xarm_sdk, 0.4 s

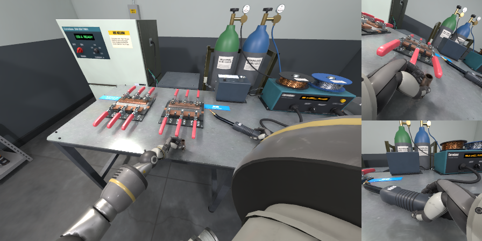R 344 -684 22, 75 5 -66, 29 -92 25, 35, tips 13 15 105, 17 64 105, 4 61 105, -10 59 102, -23 66 92. L 518 -292 40, -34 -84 -42, -93 37 0, 16, tips 14 -24 104, 18 -53 105, 3 -52 105, -10 -46 101, -23 -49 92. Head -36 40. Camera 192 -49 541, 62 -45 -64, -58 -81 0
right.set_servo_cartesian([344.1, -683.7, 21.8, 159.1, -44.8, 32.4])
right.set_gripper_position(366)
right.move_thumb(13.2, 15.3, 104.5)
right.move_index(17.0, 64.3, 105.1)
right.move_middle(3.6, 60.9, 105.4)
right.move_ring(-10.2, 58.8, 102.0)
right.move_little(-23.2, 65.7, 91.8)
left.set_servo_cartesian([518.2, -292.5, 39.7, -179.8, -65.2, -112.0])
left.set_gripper_position(163)
left.move_thumb(14.0, -24.4, 104.2)
left.move_index(17.9, -53.2, 105.1)
left.move_middle(2.9, -51.9, 105.1)
left.move_ring(-10.2, -45.9, 101.2)
left.move_little(-22.8, -49.0, 92.0)
head.move(-35.6, 40.1)

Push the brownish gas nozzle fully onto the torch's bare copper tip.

right.set_servo_cartesian([344.1, -683.8, 22.1, 159.0, -44.7, 32.4])
right.set_gripper_position(212)
right.move_thumb(15.2, 47.4, 94.3)
right.move_index(16.8, 46.1, 101.0)
right.move_middle(4.1, 49.6, 102.0)
right.move_ring(-10.5, 54.2, 100.6)
right.move_little(-23.2, 63.4, 91.8)
left.set_servo_cartesian([517.9, -292.6, 39.4, -179.9, -65.2, -112.0])
left.set_gripper_position(6)
left.move_thumb(15.7, -53.8, 91.1)
left.move_index(16.9, -34.7, 97.4)
left.move_middle(3.3, -41.4, 100.4)
left.move_ring(-10.1, -44.2, 100.2)
left.move_little(-23.0, -49.3, 92.0)
